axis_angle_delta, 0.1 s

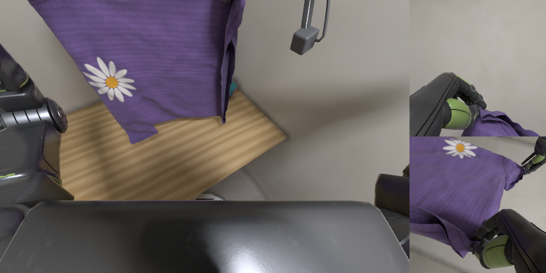R 499 -70 544, 89 -8 -45, 9 100 -1, 0, tips 17 46 122, 21 60 126, 3 54 124, -12 51 122, -27 53 109. L 534 362 648, 89 -7 -45, -37 -67 -64, 0, tips 11 -56 117, 23 -54 124, 2 -62 127, -13 -52 122, -28 -53 109. Base. Head 0 60. Camera 90 1 644, 50 0 -87, 0 -100 0

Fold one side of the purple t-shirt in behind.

right position: 1.5 -0.9 2.9; rotation: 0.33 -0.66 0.68 3.0; thumb: 0.4 3.4 -2.3; index: -0.2 -2.7 -1.3; middle: 0.1 -0.8 -0.4; ring: 0.0 0.0 0.0; little: 0.0 0.0 0.0
left position: -0.3 -0.7 2.9; rotation: 0.19 -0.57 0.80 2.5; thumb: 0.9 -2.2 -1.5; index: -0.3 2.0 -1.1; middle: 0.2 1.7 -0.9; ring: 0.0 0.1 0.0; little: 0.0 0.0 0.0
base: 0.0 0.0 0.0
head: -0.1 0.0
